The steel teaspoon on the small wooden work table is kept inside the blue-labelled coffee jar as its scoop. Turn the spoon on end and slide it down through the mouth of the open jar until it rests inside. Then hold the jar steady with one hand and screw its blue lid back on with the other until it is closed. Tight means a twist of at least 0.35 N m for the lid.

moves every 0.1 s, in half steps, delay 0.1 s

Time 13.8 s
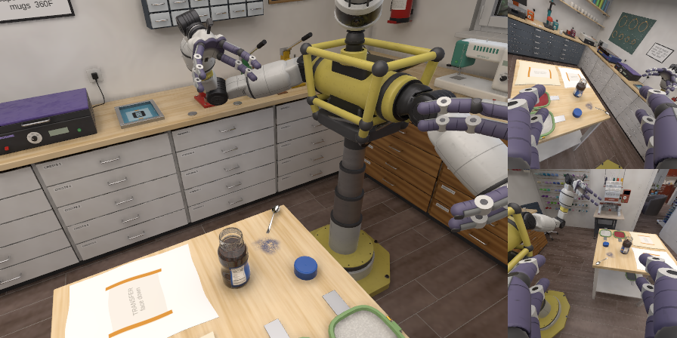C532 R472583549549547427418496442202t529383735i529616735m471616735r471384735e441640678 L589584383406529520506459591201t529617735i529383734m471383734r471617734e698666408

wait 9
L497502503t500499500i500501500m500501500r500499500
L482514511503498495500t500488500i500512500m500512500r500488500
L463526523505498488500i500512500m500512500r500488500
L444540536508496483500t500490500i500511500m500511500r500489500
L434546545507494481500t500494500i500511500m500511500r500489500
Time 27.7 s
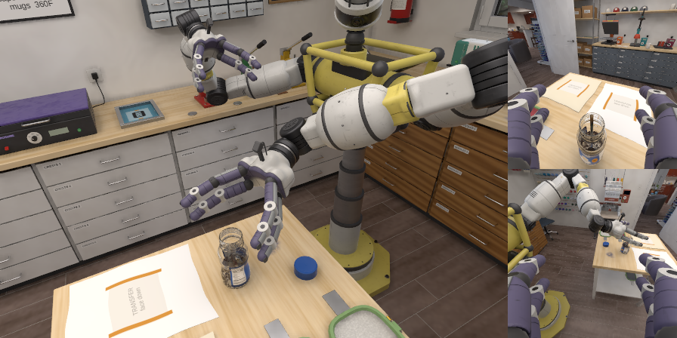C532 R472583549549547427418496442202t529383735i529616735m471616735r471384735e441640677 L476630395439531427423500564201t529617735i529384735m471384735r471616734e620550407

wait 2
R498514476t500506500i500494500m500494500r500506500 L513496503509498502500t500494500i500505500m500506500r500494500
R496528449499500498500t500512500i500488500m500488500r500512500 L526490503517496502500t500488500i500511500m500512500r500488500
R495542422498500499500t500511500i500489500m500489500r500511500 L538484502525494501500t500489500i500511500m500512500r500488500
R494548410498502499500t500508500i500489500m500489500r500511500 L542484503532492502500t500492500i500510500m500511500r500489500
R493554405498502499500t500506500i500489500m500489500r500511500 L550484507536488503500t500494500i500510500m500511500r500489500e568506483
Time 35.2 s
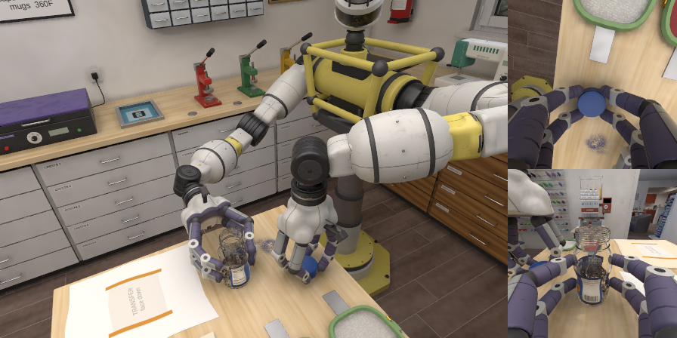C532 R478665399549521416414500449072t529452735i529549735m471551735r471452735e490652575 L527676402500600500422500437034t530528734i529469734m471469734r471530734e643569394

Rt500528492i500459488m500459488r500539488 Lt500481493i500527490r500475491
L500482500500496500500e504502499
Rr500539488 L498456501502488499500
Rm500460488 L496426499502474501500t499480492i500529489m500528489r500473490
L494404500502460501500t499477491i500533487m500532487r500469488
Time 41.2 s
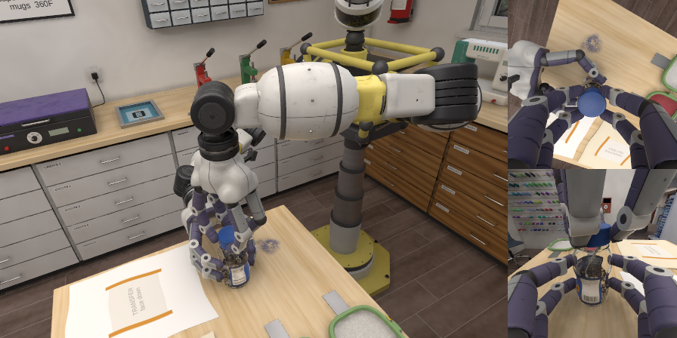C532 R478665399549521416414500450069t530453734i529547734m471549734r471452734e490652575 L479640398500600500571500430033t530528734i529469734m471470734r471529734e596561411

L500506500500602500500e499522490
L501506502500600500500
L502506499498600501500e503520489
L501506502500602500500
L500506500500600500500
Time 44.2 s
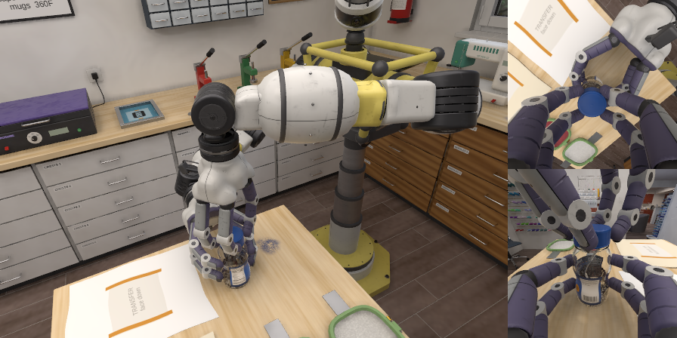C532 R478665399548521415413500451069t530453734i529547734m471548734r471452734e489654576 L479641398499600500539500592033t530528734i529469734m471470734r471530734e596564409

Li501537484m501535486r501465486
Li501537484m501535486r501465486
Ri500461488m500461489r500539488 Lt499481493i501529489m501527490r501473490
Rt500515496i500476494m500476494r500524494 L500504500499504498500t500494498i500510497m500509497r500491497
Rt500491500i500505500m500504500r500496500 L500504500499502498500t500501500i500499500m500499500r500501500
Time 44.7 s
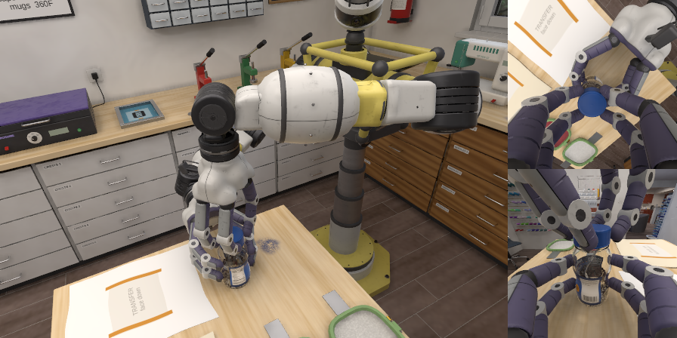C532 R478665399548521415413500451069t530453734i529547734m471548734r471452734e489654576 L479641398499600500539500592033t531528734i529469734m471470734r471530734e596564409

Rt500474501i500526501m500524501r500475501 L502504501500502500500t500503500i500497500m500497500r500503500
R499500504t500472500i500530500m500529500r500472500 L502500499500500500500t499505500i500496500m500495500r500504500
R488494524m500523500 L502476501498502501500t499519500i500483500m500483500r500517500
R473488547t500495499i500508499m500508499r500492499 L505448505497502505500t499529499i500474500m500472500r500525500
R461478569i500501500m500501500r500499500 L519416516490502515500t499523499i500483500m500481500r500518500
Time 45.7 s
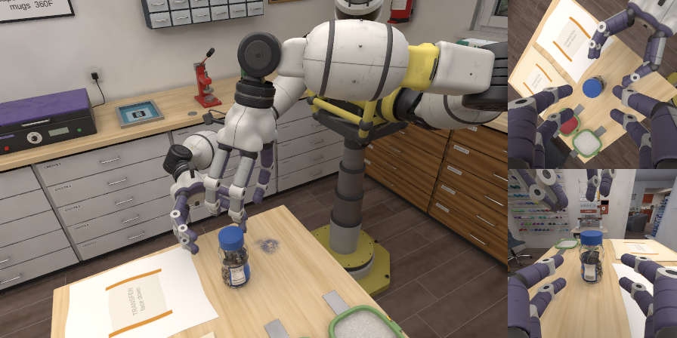C532 R465655421548522415413500451126t530424734i529576734m471576734r471424735e476663595 L486616403476596483536525590086t530556735i529444734m471444734r471555734e619553406

R472472549 L510478506
R480480532 L502494499502500501500
R490490517
hold
hold
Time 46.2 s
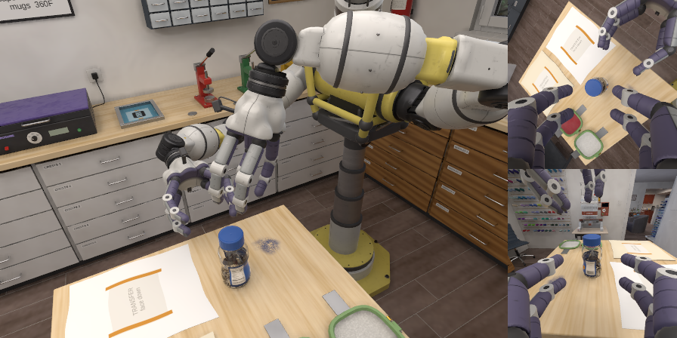C532 R460650431549521416414500450126t530424734i529576734m471576734r471424735e469664603 L487612404471594481534529589085t530556735i529444734m471444734r471555734e627551405

L500500500
hold
hold
hold
hold
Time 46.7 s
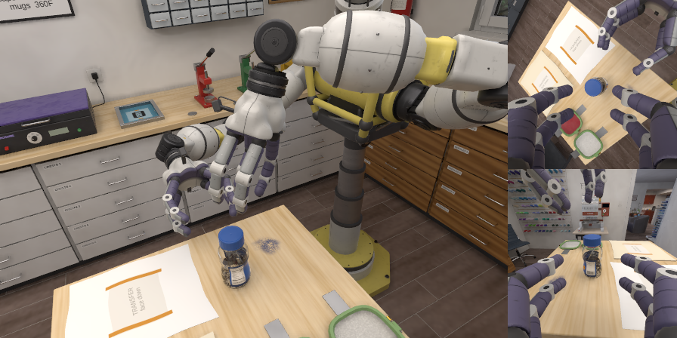C532 R460650431550521416414500449126t530424734i529576734m471576734r471424735e470664603 L487611404471594481534528590085t530556735i529444734m471444734r471555734e627551405

hold
hold
hold
hold
hold
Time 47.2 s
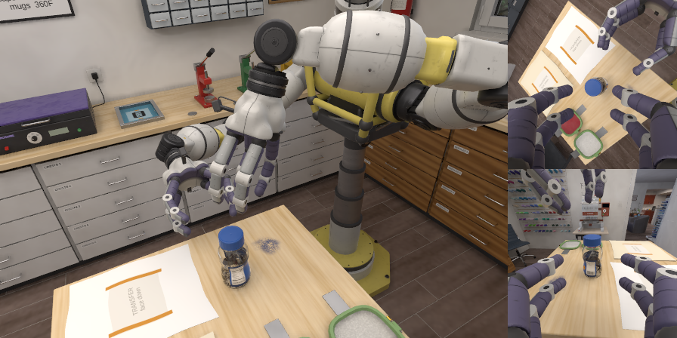C532 R460650431550521416414500449126t530424734i529576734m471576734r471424735e470664603 L487611404471594481534528590085t530556735i529444734m471444734r471555734e627551405

hold
hold
hold
hold
hold
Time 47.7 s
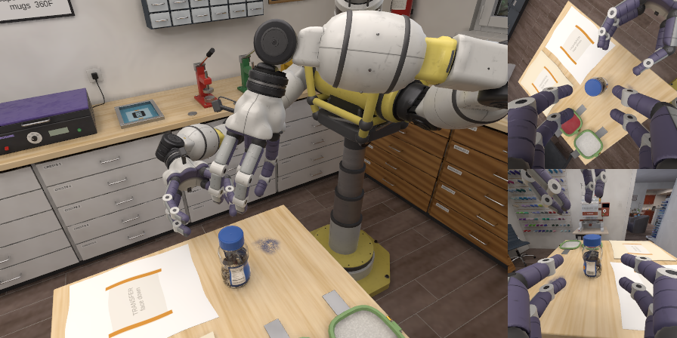C532 R460650431550521416414500449126t530424734i529576734m471576734r471424735e470664603 L487611404471594481534528590085t530556735i529444734m471444734r471555734e627551405

done
